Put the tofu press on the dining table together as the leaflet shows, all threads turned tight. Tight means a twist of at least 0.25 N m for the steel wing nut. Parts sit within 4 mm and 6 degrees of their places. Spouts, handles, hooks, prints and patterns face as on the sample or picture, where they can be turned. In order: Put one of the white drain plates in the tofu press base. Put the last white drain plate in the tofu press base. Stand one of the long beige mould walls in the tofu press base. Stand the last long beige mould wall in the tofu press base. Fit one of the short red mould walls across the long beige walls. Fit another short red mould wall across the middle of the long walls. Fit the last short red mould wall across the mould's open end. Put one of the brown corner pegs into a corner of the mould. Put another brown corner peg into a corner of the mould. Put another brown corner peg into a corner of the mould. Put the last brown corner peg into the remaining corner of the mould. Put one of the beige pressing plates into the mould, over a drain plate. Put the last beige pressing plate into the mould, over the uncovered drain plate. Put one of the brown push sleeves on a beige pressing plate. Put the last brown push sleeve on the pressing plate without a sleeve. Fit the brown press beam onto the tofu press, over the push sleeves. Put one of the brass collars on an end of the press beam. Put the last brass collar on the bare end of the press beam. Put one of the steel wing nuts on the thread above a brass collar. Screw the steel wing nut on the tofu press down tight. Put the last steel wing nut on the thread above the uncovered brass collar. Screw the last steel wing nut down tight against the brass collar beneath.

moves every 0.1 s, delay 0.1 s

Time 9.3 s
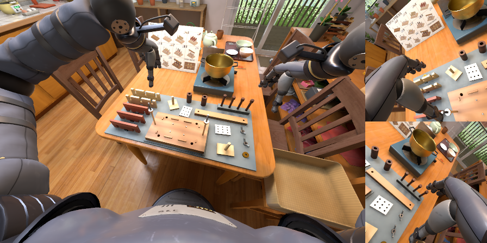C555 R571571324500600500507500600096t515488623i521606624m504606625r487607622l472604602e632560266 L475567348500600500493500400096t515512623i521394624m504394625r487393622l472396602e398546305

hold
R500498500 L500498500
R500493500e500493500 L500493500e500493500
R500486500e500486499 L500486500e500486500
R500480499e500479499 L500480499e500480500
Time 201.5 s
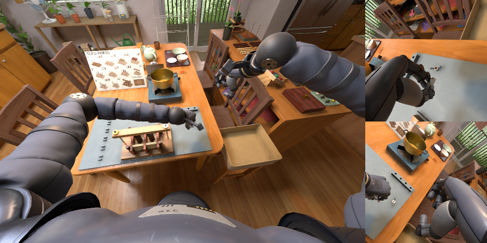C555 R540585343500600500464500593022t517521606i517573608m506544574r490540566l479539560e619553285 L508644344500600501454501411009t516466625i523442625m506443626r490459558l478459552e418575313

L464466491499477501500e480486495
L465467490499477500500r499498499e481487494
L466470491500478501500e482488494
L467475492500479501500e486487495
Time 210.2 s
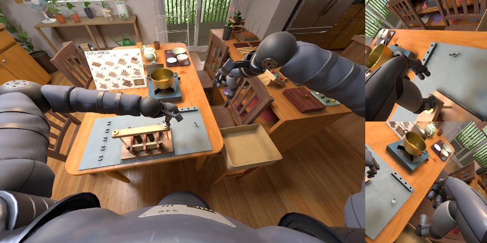C555 R540584343500600500464500593022t517521606i517573608m506544574r490540566l479539560e619553285 L486628340500600500460500408043t513480624i524422625m506421625r490460566l478461560e397560305

L471501509500492500500t501506501
L481501522500492500500
L493501529500491500500t496503500e507496506
L508500526500492501500t495500499
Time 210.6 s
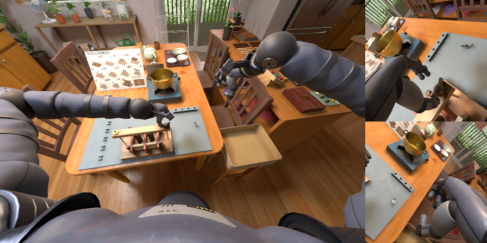C555 R540584344500600500464500593022t517521606i517573608m506544574r490540566l479539560e620553285 L475629343501600500473500404050t520486625i524422625m506421625r490460566l478461560e391561300

L519499519500492501500t495497499
L525499506500492500500t498495499
L525500492501492500500t501494500
L516500479501491500500t503495500
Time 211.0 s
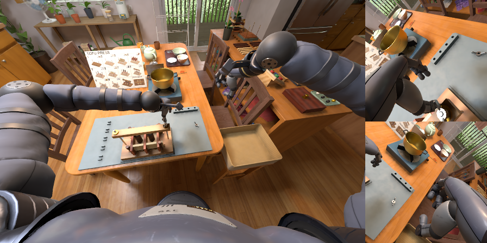C555 R540584343500600500464500593022t517521606i517573608m506544574r490540566l479539560e619553285 L481629350500600499485499401052t511488624i524422625m506421625r490460566l478461560e400560307

L506500471500491500500t505496500
L492501472500492500500t505500501e495503497
L479501478500492500500t505503501e486501491
L472501492500491500500t502505501e482498489
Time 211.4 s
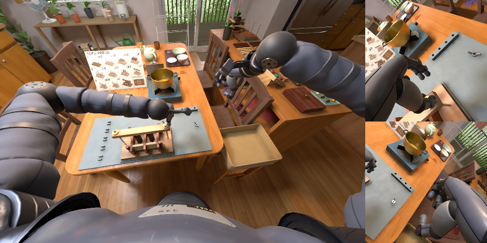C555 R540584343500600500464500593022t517521606i517573608m506544574r490540566l479539560e619553285 L483629341500600500498500400043t515479624i524422625m506421625r490460566l478461560e403563308

L474501503499492500500t499505500
L492500499499495500500t497504500
L510499490t495502500
L513500490t497500500
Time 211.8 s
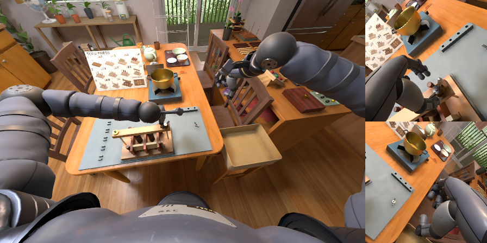C555 R540584343500600500464500593022t517521606i517573608m506544574r490540566l479539560e620553285 L475629339500600500509500400049t518485624i524422625m506421625r490460566l478461560e399563305

hold
Lt500499500
Lt500499500
hold
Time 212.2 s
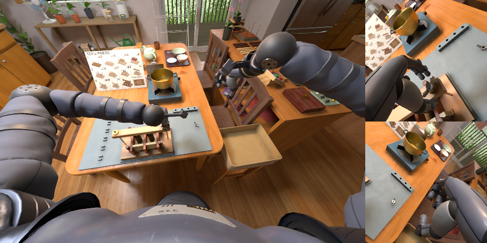C555 R540585343500600500464500593022t517521606i517573608m506544574r490540566l479539560e619553285 L478629336500600500509500400049t515486625i524422625m506421625r490460566l478461560e401564307

L501499500
L501499500t500492500i500505500m500508500
Lt500490500m500510500
Lt500495500i500505500m500505500
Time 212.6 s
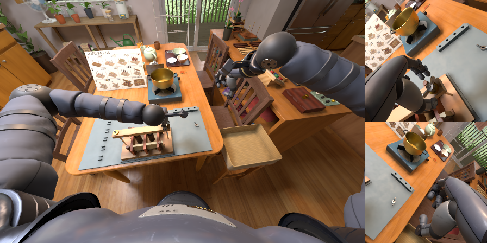C555 R540585343500600500464500593022t517521606i517573608m506544574r490540566l479539560e619553285 L478629336500600500509500400046t515484625i524423625m506423625r490460566l478461560e401564307

Lt500496500i500505500m500504500
Lt500497500i500505500
Lt500496499i500501500
Lt501487497i499505499m500506498r500500498l501500498
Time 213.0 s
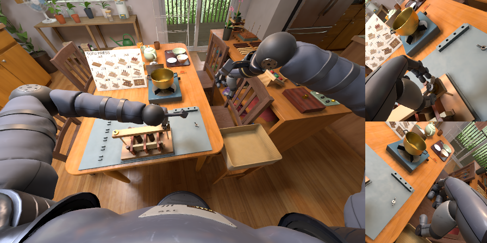C555 R540585343500600500464500593022t517521606i517573608m506544574r490540566l479539560e619553285 L478629336500600500509500400031t515476625i524430625m506430625r490460566l478461560e401564307

Lt500496499i499502500m500502500r501500500l501500500
L500500500500512500500t500492498i499505499m500504499r500500498l500499498
L499500501500533500500t499507501i500499500m500497501r500500501l500500501e473488483
L498500501500547500500
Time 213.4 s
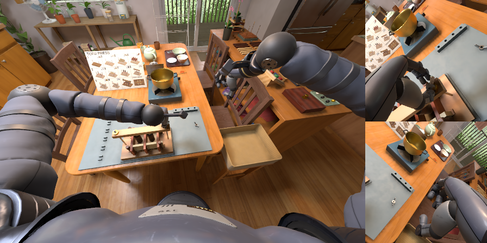C555 R540585343500600500464500593022t517521606i517573608m506544574r490540566l479539560e619553285 L478629336500600500502500400020t516469623i523433625m506434624r490460565l479461559e399563306

L498500501500550500500t499508502i501498501e473481479
L500500501500546499500i501499501e483476487
L501500501500538499500
L502500501500532499500
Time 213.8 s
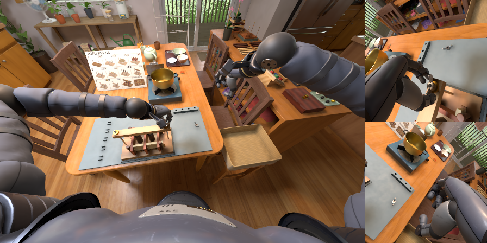C555 R540585343500600500464500593022t517521606i517573608m506544574r490540566l479539560e620554285 L478630337499600500437499422031t515477625i524431626m506432625r490460566l479461559e389555298

L501500500500529500500
L500499500500527500500t499499500
L501499501500526500500t499498500e505499504
L501500501500526500500e501518502
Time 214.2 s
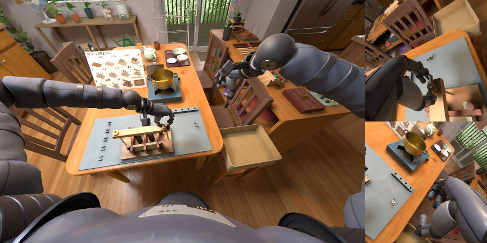C555 R540585343500600500464500593022t517521606i517573608m506544574r490540566l479539560e619554285 L478630337499600500409499458031t515477625i524431626m506432625r490460566l479461559e390548299

Re500498500 L501500500500527500500t498497499i500501499e499530500
L501500500500534500500t498496499
L502500500500541499500i500502499
L503499499500543499500t497496499i500503500
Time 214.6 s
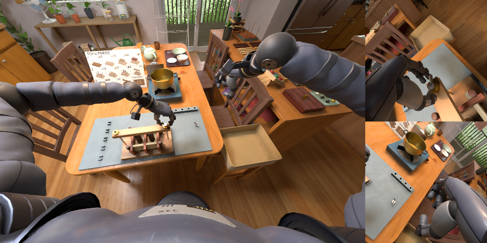C555 R540585344500600500464500593022t517521606i517573608m506544574r490540566l479539560e620553285 L479629338499600500400499500031t516477625i524430625m506432625r490460566l479461559e392557300

L503499499500542500500
L503499499500541500500
L502499499500539500500t495494498i501504499e532504519
L502500499500536500500
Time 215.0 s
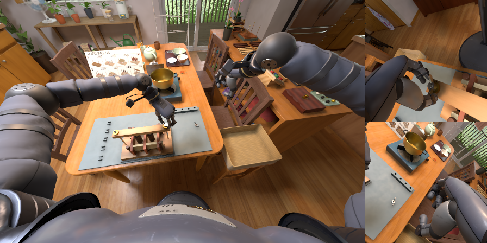C555 R540585343500600500464500593022t517521606i517573608m506544574r490540566l479539560e619553285 L480629337500600500419500558032t519477625i523430626m506432625r490460566l479461559e402563307

L502500499500532501500t492493498
L501499499500520501500t492495499i501503499
Lt494492498i500505499m500502499r500500499l500500499
L500499499t494487498i500507499m500505499r500500497l500500497
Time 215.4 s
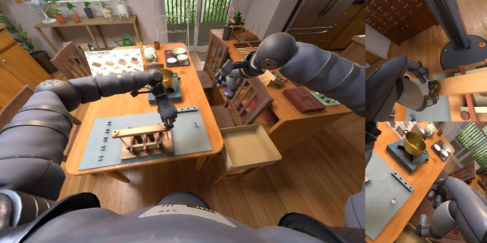C555 R540585343500600500464500593022t517521606i517573608m506544574r490540566l479539560e619553285 L480629337500600499450501587032t522478625i523430626m506432625r490460566l479461560e412564313

L500499499501502500500t495482496i500509498m500507498l501500497e501496501
Lr500500497e501495501
Lt494485496r500500497l501499497
Lt493491498i501507499m500499501
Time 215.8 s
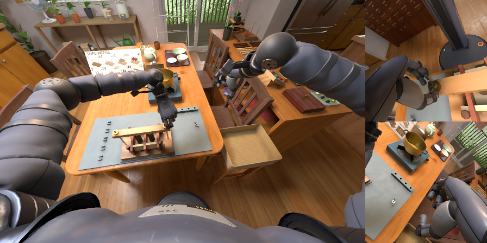C555 R540585343500600500464500593022t517521606i517573608m506544574r490540566l479539560e620553285 L480629337500600500451500587024t523473624i522430625m506438623r490460563l479461557e413563313

L500499499500499500500t493493498i501506499m500497501r500500498l500500498
L500499499500488500500t493496499i501504499m500496501r499500500l501500501
L500499499500476500500t492501500i501501499m500493501r500500503l500500503
L501498499500472500500t493505500i501497500m500492501r500500504
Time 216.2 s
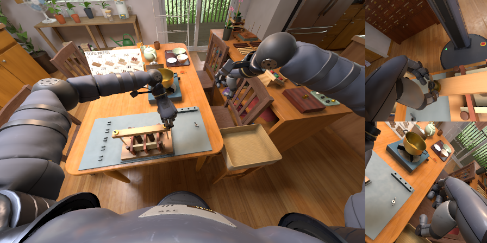C555 R540585343500600500464500593022t517521606i517573608m506544574r490540566l479539560e619553285 L480629337500600500444500583025t522473624i523431626m506436624r490460560l479461554e410563312

L501497499500475500500r500500504l500500502e482495491
L501497500500483500500t496505500l500500502
L500495501500491500500t498502500i500499500r500500502
L500488501500496500500l500500502
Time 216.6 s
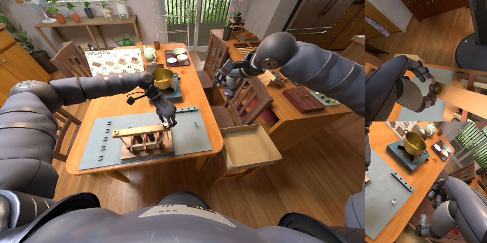C555 R540584343500600500464500593022t517521606i517573608m506544574r490540566l479539560e620553285 L481628337500600500418500558035t515478624i524428625m506428625r490460565l479460558e402561308

L500482500t500499500
L499487499
hold
hold
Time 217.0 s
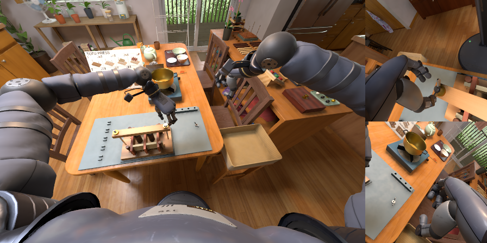C555 R540584343500600500464500593022t517521606i517573608m506544574r490540566l479539560e619553285 L480622337500600500416500555036t515479624i524428625m506428625r490460566l479461560e401559307

hold
L504496503500497500500t501497500i500501500m500501500
L509494506500493500500t501493499i499504499m500503499r500499498l500500498
L519500512500486500500t501500500i500501500m500501500r500499500l500501500
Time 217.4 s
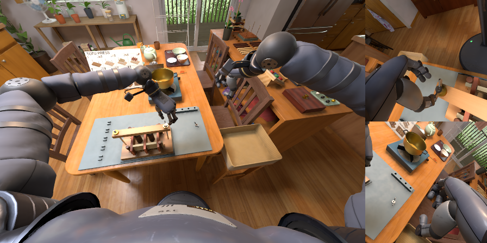C555 R540584343500600500464500593022t517521606i517573608m506544574r490540566l479539560e620553285 L482621338500600500415500552034t515477624i524428625m506428625r490460566l479460560e401559307

L528511517500479500500t500502500e514502508
L534520521500475500500m500499501r500500501e520502511
L537526523501473500500
L537529523501472500500
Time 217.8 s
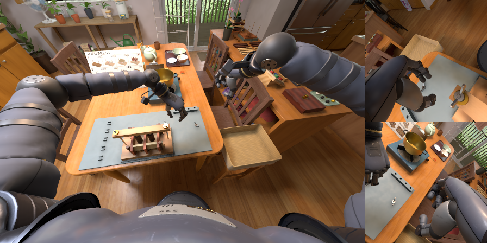C555 R540585343500600500464500593022t517521606i517573608m506544574r490540566l479539560e619553285 L494627346500600499402500522034t515477624i524429625m506429625r490459566l478461560e407559311

L536530523501472500500
L536531523501473499500
L535533522501474499500e540501512
L533536520501475500500
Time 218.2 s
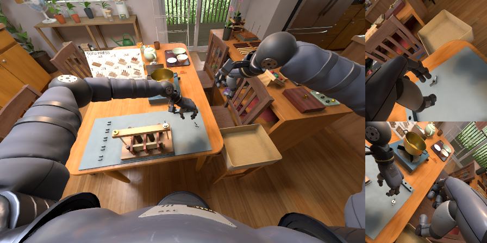C555 R540584343500600500464500593022t517521606i517573608m506544574r490540566l479539560e619553285 L510641356500600499402500481034t515478624i524429625m506429625r490459566l478461560e420563316

L530537519501477500500
L526539516501480500500e540520502
L520539513501484500500e531533497
L512534508501491500500
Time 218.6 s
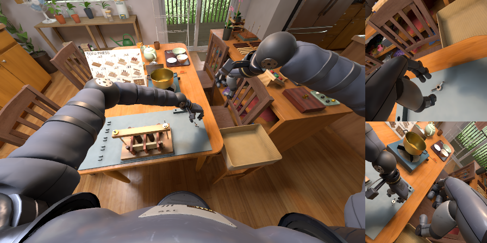C555 R540584343500600500464500593022t517521606i517573608m506544574r490540566l479539560e619553285 L522657364500600499413499451034t515478624i524429625m506429625r490459566l478461560e439567319

L504526504501496500500
L501514501
L500505500
hold
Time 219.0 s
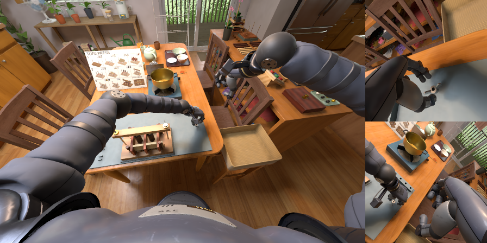C555 R540585343500600500464500593022t517521606i517573608m506544574r490540566l479539560e619553285 L524666365500600500416500446034t515478624i524429625m506429625r490459566l478461560e445576318

hold
L500506500t500496500i500504500m500505500
L500512500i500505500
L499515500t500496500i500505500m500506500
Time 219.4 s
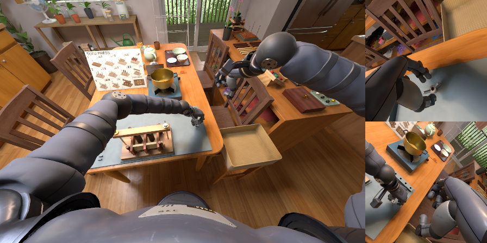C555 R540585343500600500464500593022t517521606i517573608m506544574r490540566l479539560e619553285 L524668366500600500416500446030t515476624i524431625m506431626r490459566l478461560e446577317

L499513501t500496500i500505500m500506500
L499508500i500505500m500506500
L500503500t500497500i500505500m500506500
Lt500497500i500505500m500506500
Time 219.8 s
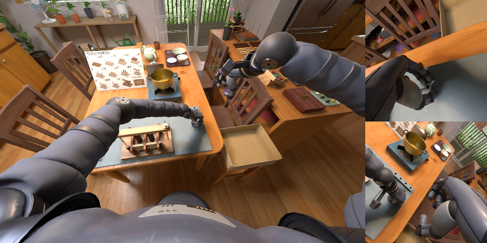C555 R540585343500600500464500593022t517521606i517573608m506544574r490540566l479539560e619553285 L524673366500600500416500446019t515472624i524437625m506438626r490459566l478461560e447582316

Lt500496500i500505500m500506500
Li500505500m500506499
Lt499501500i500506500m500507499
Lt500499500i500501500m500502499
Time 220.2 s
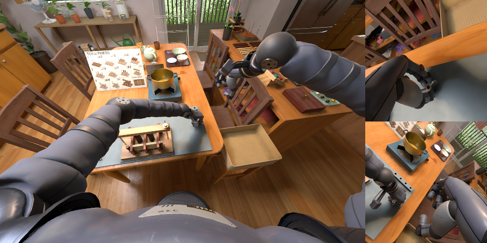C555 R540585343500600500464500593022t517521606i517573608m506544574r490540566l479539560e619553285 L524672366500600500416500446013t515470625i524442626m507442626r490459566l478461560e447582316

Lt500491498i499502499m499503498r500500499l501499499
Lt501484496i498504498m499505497r500500497l501499497
Lt502482494i498506497m499507496
Lt501484495i498508497r500500497l501500497
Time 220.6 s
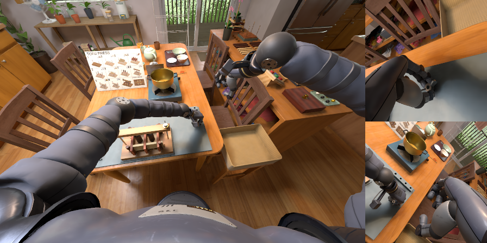C555 R540584344500600500464500593022t517521606i517573608m506544574r490540566l479539560e619553285 L524673366500600500416500446010t515468624i524443626m506443626r490459564l479461558e447582316

Li499509497m500509496r500500497l500500498
L498499500500499500500l500500498
L495492500500498500500r500500497l500500498
L490483500500496500500
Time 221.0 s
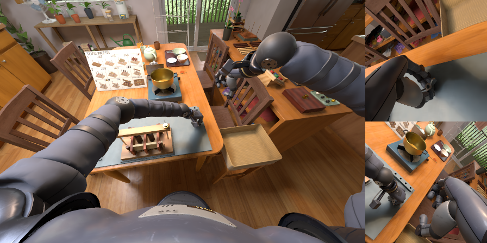C555 R540585343500600500464500593022t517521606i517573608m506544574r490540566l479539560e619553285 L523672366500600500417500445009t516467624i525444626m506443625r490459561l479460555e447582316

L477476501500491500500r500500497l500499498e471482505
L465473501500486500500e457484501
L456473500500483500500e451486497
L454474498500481499500m499508497r499499498l500499498e451489493
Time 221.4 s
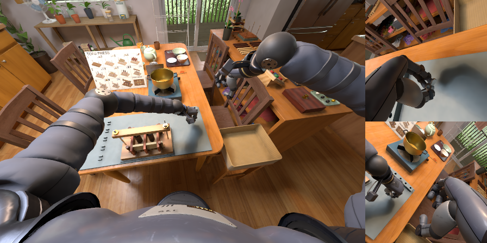C555 R540585343500600500464500593022t517521606i517573608m506544574r490540566l479539560e619553285 L512662366500600500426500432009t516467624i525444625m507443625r491460558l479460553e435574317

L454476496500481500500e453491489
L454477495500481500500e456493486
L453478493499480500500t500485495r500498499e458491484
L453479491499480500500e462490483
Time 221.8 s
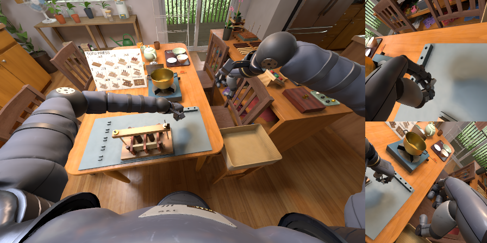C555 R540584343500600500464500593022t517521606i517573608m506544574r490540566l479539560e619553285 L491651364501600501449501414009t516467624i525444625m506443626r490459556l478459551e414570312

L453479490500480500500e464491481
L453480488499479501500e466490480
L454480485499479501500e469491479
L455480483500480500500e470489477
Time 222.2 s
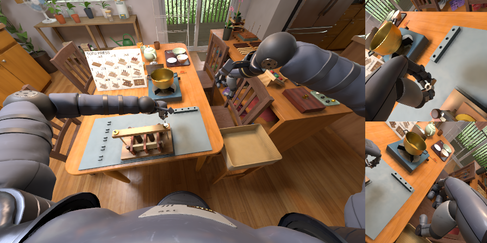C555 R540584343500600500464500593022t517521606i517573608m506544574r490540566l479539560e620553285 L470642359500600501479501402009t516467624i525444625m506443626r490457556l478459551e397566304

L456481481499480500500e471491475
L456481480499479500500e473492474
L456482478499479501500e474490473
L457482476499480501500
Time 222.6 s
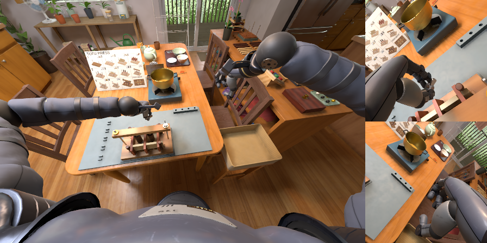C555 R540584343500600500464500593022t517521606i517573608m506544574r490540566l479539560e620553285 L450633350501600501511501401009t516467624i525444625m506443626r490457556l478459551e384562292

L459483474499480500500
L459484472499479500500
L460485470499479501500
L462488469499480501500
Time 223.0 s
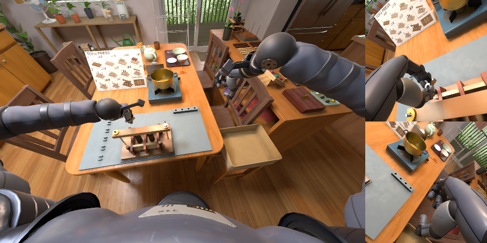C555 R540585343500600500464500593022t517521606i517573608m506544574r490540566l479539560e619553285 L432625338501600501541501409009t516467624i525444625m506443626r490457556l478459551e374559278

L467493472499483500500
L473498477499486500500
L483505485499491500500
L492510492499496500500t499485495l500499500
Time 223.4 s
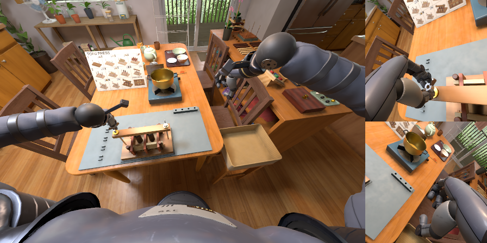C555 R540585344500600500464500593022t517521606i517573608m506544574r490540566l479539560e620553285 L419623327500600501562501422009t516467624i525444625m506443626r490457556l478459551e368558265

L498508497
hold
L500500500
hold
L500500500
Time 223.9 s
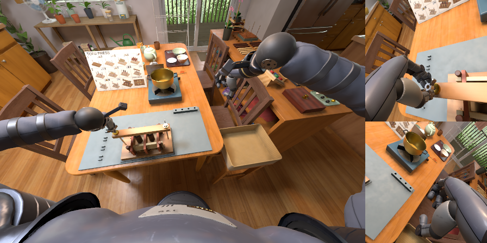C555 R540585343500600500464500593022t517521606i517573608m506544574r490540566l479539560e619553285 L417625326500600501563500423009t515467624i525444625m506443626r490457556l478458551e367558263

L499502501
L499503501
L499504501i497509497
L500504500
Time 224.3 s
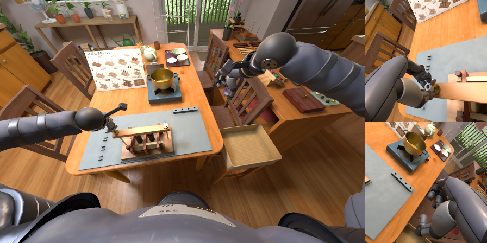C555 R540585343500600500464500593022t517521606i517573608m506544574r490540566l479539560e619553285 L417626326500600500563500423009t515467624i525444625m506443626r490457556l478458551e367558263

L500504500
L500504500
L500505500
L500505500
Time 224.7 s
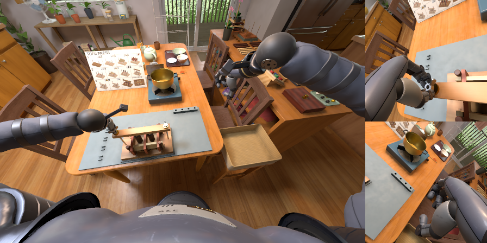C555 R540585343500600500464500593022t517521606i517573608m506544574r490540566l479539560e619553285 L417628326500600500563500423009t515467624i524444626m506443626r490457556l478458551e367559263

hold
hold
hold
L500501500499521500500
L500501499499542500500
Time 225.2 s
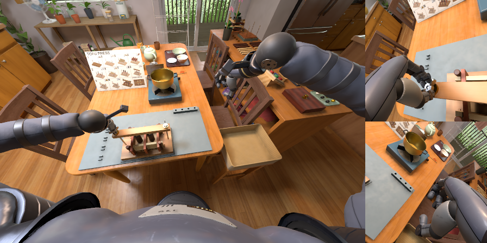C555 R540585343500600500464500593022t517521606i517573608m506544574r490540566l479539560e619553285 L417629326500600501563500423009t515468624i523444626m506444626r490457556l478458551e367559264

L500501498500548499500
L500502498500546499500
L501502498500541500500
L500501499500536500500
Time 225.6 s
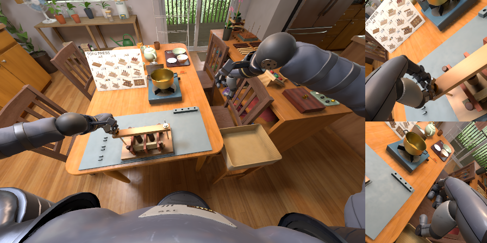C555 R540585344500600500464500593022t517521606i517573608m506544574r490540566l479539560e620553285 L417629326500600499503499400009t516468624i523444626m506444625r490457556l478458551e364556247

L500502499500533499500
L500502498500531499500
L499501498500531499500
L499502499500531500500
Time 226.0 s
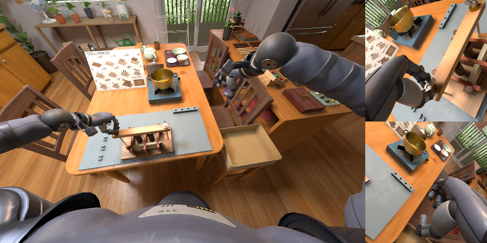C555 R540585343500600500464500593022t517521606i517573608m506544574r490540566l479539560e619553285 L417629326500600499454500411009t516468624i523444626m506444626r490457556l478458551e363555243

L500502499500529500500
L500501499500519500500t498485495i498509496m500506497
L499501499500508499500
hold
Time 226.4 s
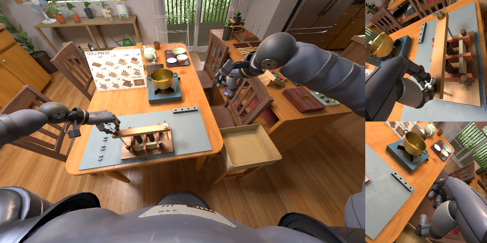C555 R540585343500600500464500593022t517521606i517573608m506544574r490540566l479539560e619553285 L417629326500600500424500435009t516468624i523444626m506444625r490457556l478458551e363555246

hold
Lt498488497i499508497m500505498
L500500499t500496499i500503499m500502499
Lt500501500i500499500m500499500
